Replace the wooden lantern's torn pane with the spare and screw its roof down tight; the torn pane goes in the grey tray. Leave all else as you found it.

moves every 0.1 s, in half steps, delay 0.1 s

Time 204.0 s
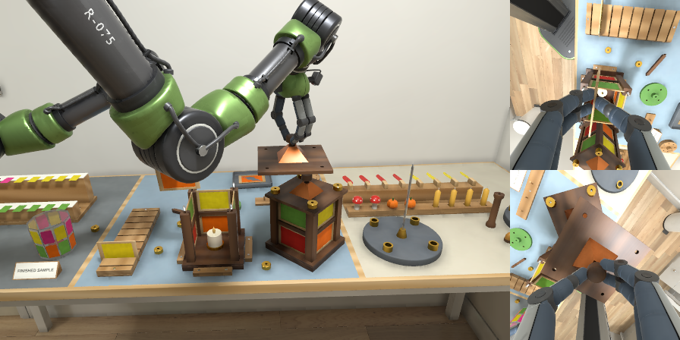C525 R518567437503600496562495421016t500483645i512516646m488517645e471543369 L449587447504600493499507600000t500507645i512492647m488491646e365554412

L591518453
L559530467
L530534482
L509526492
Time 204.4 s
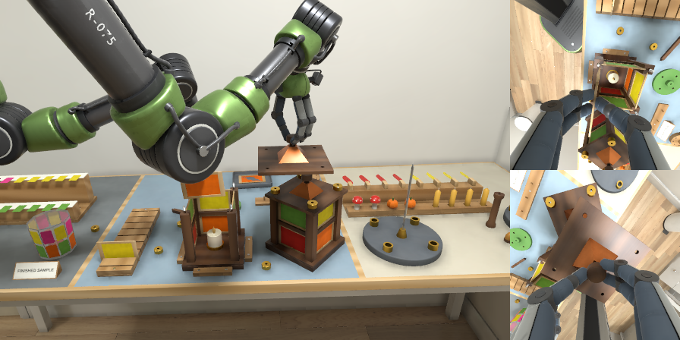C525 R518567437503600496562495421016t500483645i512516646m488517645e471543369 L463589440504600493499507600000t500507645i512492647m488491646e377552413

hold
L497506500
hold
hold
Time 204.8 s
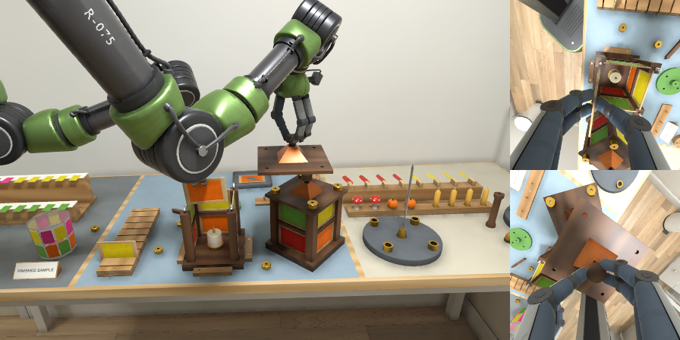C525 R518567437503600496562495421016t500483645i512516646m488517645e471543369 L464592439505600492500508600000t500507645i512492647m488491646e377551413

hold
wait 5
L497500500
L497506500500498500500
L497510500500496500500
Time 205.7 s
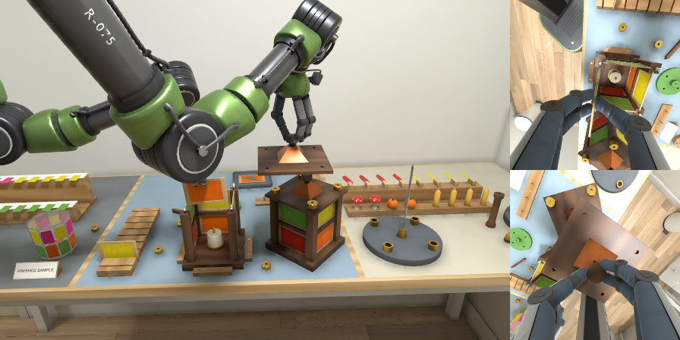C525 R518567437503600496562495421016t500483645i512516646m488517645e471543369 L464593440505600492499508600000t500507645i512492647m488491646e377551413

L497512500500496503500
L498514501500496503500
L498514501
L497514500500498500500
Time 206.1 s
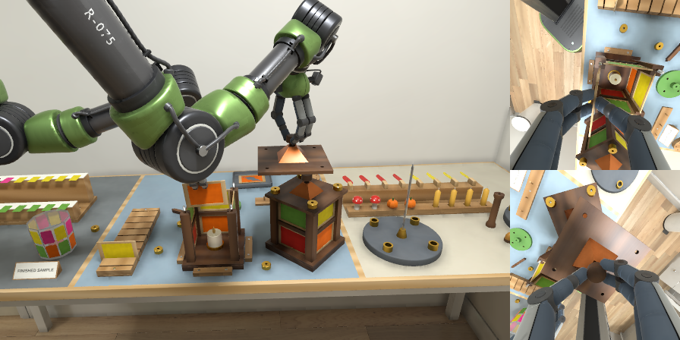C525 R518567437503600496562495421016t500483645i512516646m488517645e471543369 L464595440504600492497508600000t500507645i512492647m488491646e378551413

L497514500
L496514498
L497514500t500490496
L496510498
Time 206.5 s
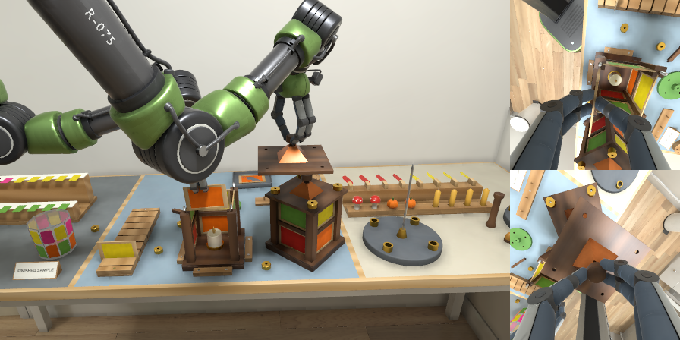C525 R518567437503600496562495421016t500483645i512516646m488517645e471543369 L464597440504600492497508600000t500507645i512492647m488491646e378551413

L494506500
L497504500500500503500
L500504500500500506500
L503504500499500508500
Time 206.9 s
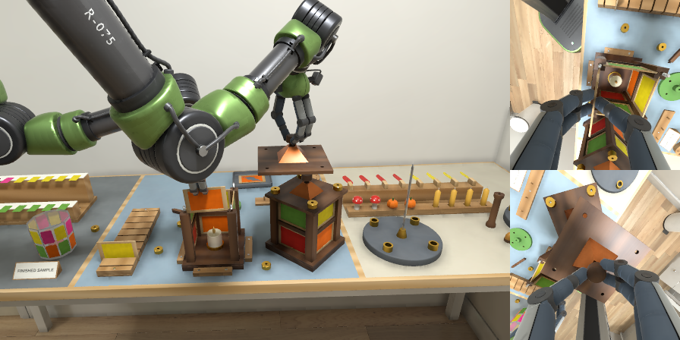C525 R518567437503600496562495421016t500483645i512516646m488517645e471543369 L464598440503600492496508600000t500507645i512492647m488491646e378551413

L503506500499500508500
Rm500481492 L502510499
L500510497
L499508498
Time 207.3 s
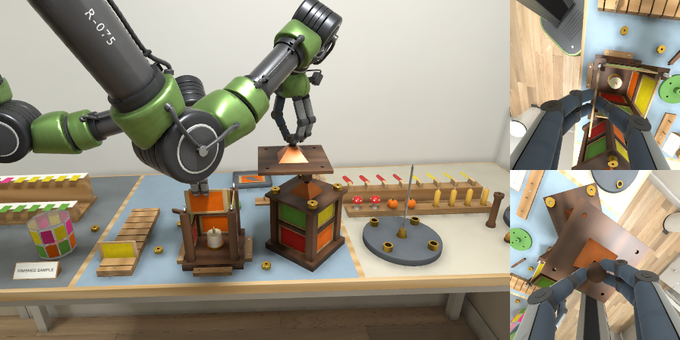C525 R518567437503600496562495421016t500483645i512516646m488517646e471543369 L465600440499600492496508600000t500507645i512492647m488491646e380551413

hold
hold
hold
L497518500
L499536498
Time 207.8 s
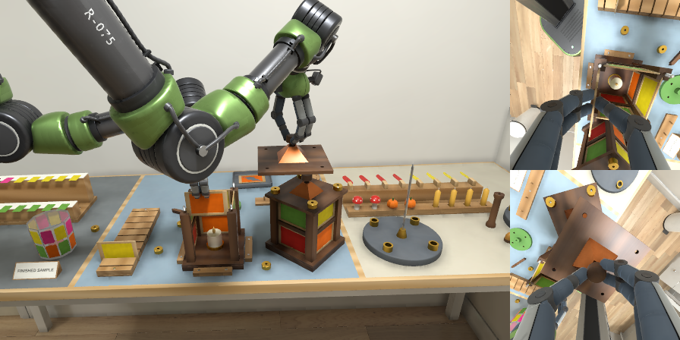C525 R518567437503600496562495421016t500483645i512516646m488517646e471543369 L465601440499600492496508600000t500507645i512492647m488491646e380551413

L499554498
L499564498
L497570500
L497572500502500499500
